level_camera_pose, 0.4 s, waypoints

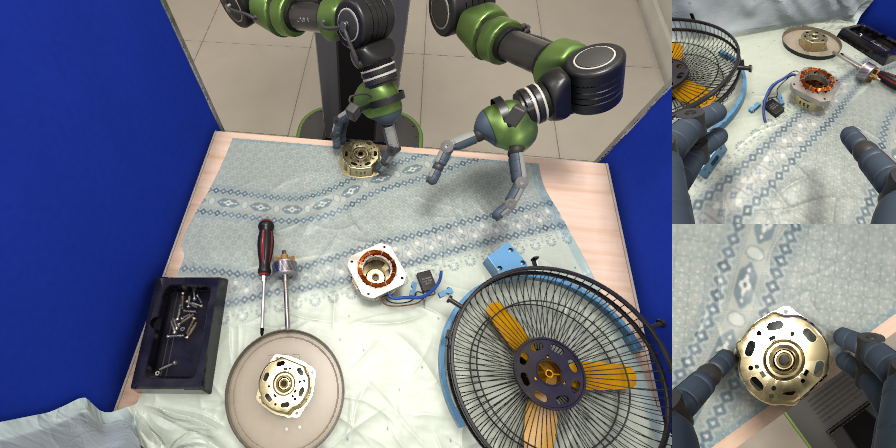R 21 613 470, -28 92 -28, -78 -5 63, 84, tips 0 -51 145, 12 49 146, -12 52 147. L 182 521 316, -50 48 -72, -82 0 58, 96, tips 0 57 145, 12 -55 147, -12 -56 147. Camera 641, -4 89 46, 100 4 0
R505653368472592472422495563084t500500500i500500500m500500500 L546630329450548428418500558096t500500500i500500500m500500500

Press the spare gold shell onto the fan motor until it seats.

R505654368472592472422495563070t500505500i500494500m500491500 L545630329450548428418500558095i500499500
